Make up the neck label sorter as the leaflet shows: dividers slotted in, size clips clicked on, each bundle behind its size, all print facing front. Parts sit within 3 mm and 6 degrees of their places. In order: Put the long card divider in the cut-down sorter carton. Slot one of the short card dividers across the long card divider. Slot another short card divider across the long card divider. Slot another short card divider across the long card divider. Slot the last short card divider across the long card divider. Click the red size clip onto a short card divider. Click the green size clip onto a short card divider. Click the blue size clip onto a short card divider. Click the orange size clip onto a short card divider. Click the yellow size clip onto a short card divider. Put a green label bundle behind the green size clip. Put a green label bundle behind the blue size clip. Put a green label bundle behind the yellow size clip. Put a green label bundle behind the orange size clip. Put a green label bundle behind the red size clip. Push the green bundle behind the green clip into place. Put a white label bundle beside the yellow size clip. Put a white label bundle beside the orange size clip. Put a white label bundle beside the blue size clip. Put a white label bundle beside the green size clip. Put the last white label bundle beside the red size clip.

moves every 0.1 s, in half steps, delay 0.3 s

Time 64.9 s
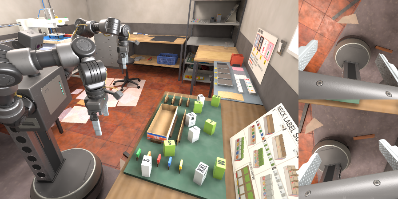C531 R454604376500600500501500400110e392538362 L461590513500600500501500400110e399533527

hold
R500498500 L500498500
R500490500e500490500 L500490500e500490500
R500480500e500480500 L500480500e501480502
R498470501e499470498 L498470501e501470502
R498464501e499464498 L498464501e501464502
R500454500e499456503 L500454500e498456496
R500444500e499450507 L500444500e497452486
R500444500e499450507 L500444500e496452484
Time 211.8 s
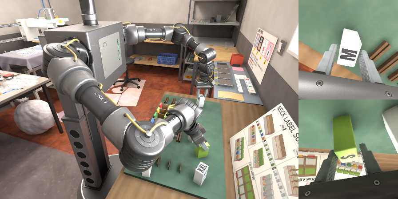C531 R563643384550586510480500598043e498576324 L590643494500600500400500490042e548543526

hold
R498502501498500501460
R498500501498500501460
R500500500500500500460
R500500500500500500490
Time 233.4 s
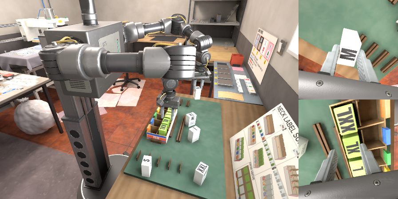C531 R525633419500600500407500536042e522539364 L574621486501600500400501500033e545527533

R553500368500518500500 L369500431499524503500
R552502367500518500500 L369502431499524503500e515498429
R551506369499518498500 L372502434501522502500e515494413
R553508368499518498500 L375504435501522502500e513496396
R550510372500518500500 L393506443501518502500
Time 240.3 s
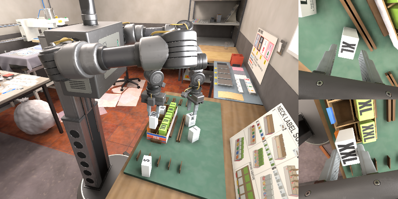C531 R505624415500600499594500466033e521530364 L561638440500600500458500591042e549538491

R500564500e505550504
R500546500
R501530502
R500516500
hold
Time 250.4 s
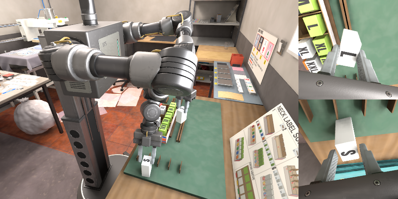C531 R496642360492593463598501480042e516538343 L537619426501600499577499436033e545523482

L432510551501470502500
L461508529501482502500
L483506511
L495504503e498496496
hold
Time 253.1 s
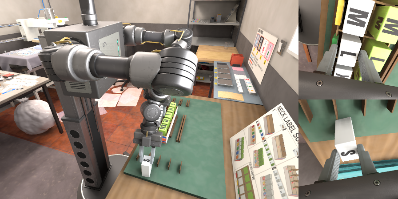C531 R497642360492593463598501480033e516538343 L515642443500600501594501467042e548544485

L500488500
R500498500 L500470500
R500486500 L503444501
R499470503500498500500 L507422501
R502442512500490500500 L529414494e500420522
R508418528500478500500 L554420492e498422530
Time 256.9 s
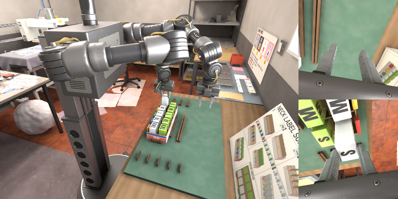C531 R525632472513593535406501534033e522539394 L575622433500600500594500467042e546528483

R500514500
hold
hold
hold
hold
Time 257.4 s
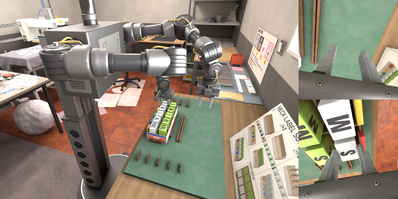C531 R526641472513593535406501534033e522547393 L575622433500600500594500467042e546528483

R500502500500500500510
R500502500500500500509
hold
hold
hold
hold
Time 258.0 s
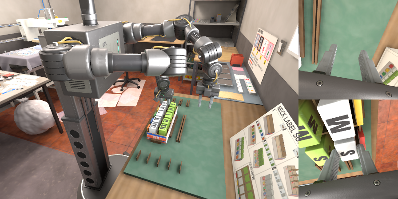C531 R525641472513593535406501534042e522547393 L575622433500600500594500467042e546528483

R500490500
R500478500
R499454498
R499430494
R502414474496500502500
R505414445493500504500
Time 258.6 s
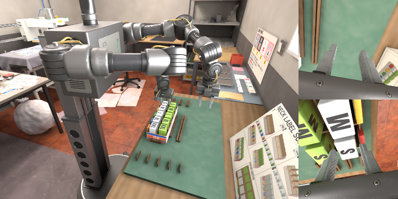C531 R525639472513593535406501534042e522544393 L575622433500600500594500467042e546528483

R509430414491500505500
R510458386487500505500
R511482370485500506500
R511494366483500507500e491468410
R512500365483500507500e487472410
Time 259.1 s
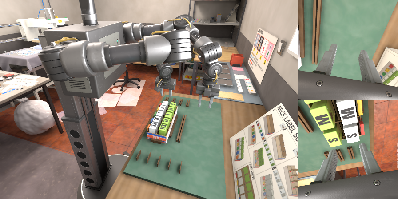C531 R527620460512594531406501534042e522528380 L575622434500600500594500467042e546528483

R511502366483500507500e483476416
R512504365483500507500e479478414
R511506366485500506500
R511510366485500506500
R511512366483500507500
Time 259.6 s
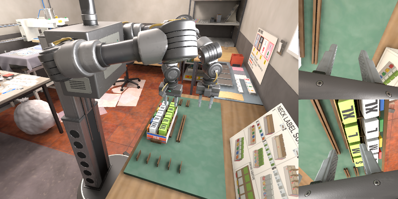C531 R529619427507598518406501534042e519522358 L575622433500600500594500467042e546528483

R511512370483500507500
R512512376485500506500
R510508398488500504500e477492456
R507506428490500503500
R504502460
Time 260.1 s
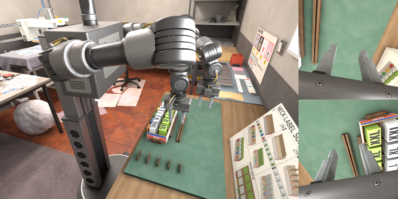C531 R532621394502600505406500534042e512521339 L575622433500600500594500467042e546528483

R501502484
hold
hold
hold
hold
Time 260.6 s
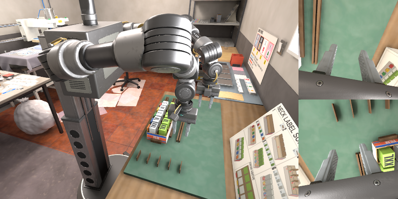C531 R534622381500600500406500534042e510520335 L575622433500600500594500467042e546528483

hold
hold
hold
hold
hold
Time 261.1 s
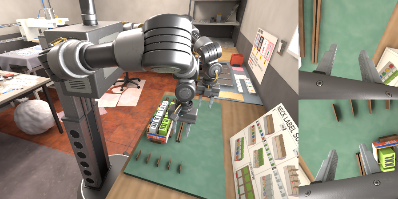C531 R534622381500600500406500534042e510520335 L575622433500600500594500467042e546528483

hold
hold
hold
hold
hold
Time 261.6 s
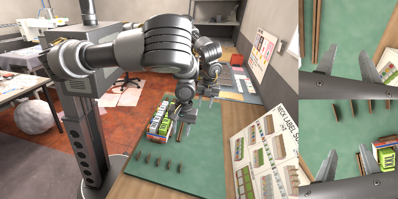C531 R534622381500600500406500534042e510520335 L575622433500600500594500467042e546528483

done
